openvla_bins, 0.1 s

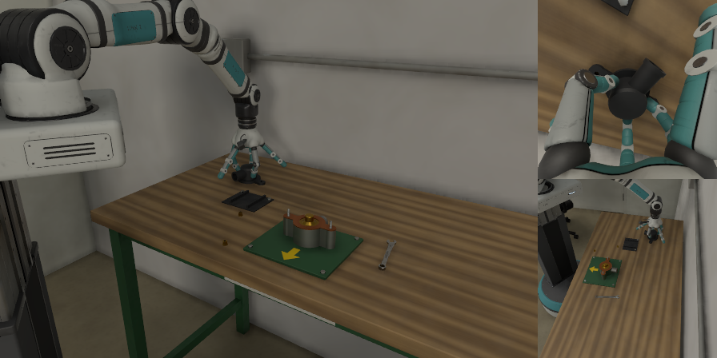R -66 -28 1460, 1 93 37, -44 -33 83, 53, tips 0 -33 147, 112 -37 129, 21 28 147, -20 28 147, -112 -37 130. Base. Camera 546, -1 -93 -37

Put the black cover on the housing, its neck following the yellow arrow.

128 128 128 128 128 128 57 128 133 125 128 128 128 125 124 126 130 125 125 130 129 129 128 128 128
